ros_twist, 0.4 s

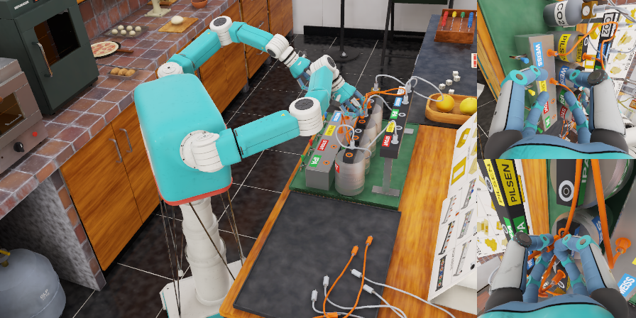R 629 -142 203, 47 -40 -79, 5 90 -43, 5, tips 0 -14 121, 5 0 116, 0 4 116, -13 0 121. L 569 71 238, 56 -45 -69, 82 18 55, 36, tips 0 25 123, 25 0 123, 0 -25 123, -25 0 123. Base. Camera -155 -1440 1138, 19 78 -59, 94 -31 -11

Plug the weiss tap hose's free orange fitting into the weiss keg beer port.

right_twist: {linear: {x: -0.001, y: -0.001, z: -0.025}, angular: {x: 0.00, y: 0.00, z: 0.00}}
right_gripper: {position: 0.000}
right_thumb: {thumb_x: 0.000, thumb_y: 0.000, thumb_z: 0.000}
right_index: {index_x: 0.000, index_y: 0.000, index_z: 0.000}
right_middle: {middle_x: 0.000, middle_y: 0.000, middle_z: 0.000}
right_ring: {ring_x: 0.000, ring_y: 0.000, ring_z: 0.000}
left_twist: {linear: {x: 0.000, y: 0.000, z: 0.000}, angular: {x: 0.00, y: 0.00, z: 0.00}}
left_gripper: {position: 0.036}
left_thumb: {thumb_x: 0.000, thumb_y: 0.000, thumb_z: 0.000}
left_index: {index_x: 0.000, index_y: 0.000, index_z: 0.000}
left_middle: {middle_x: 0.000, middle_y: 0.000, middle_z: 0.000}
left_ring: {ring_x: 0.000, ring_y: 0.000, ring_z: 0.000}
cmd_vel: {linear: {x: 0.000, y: 0.000}, angular: {z: 0.000}}
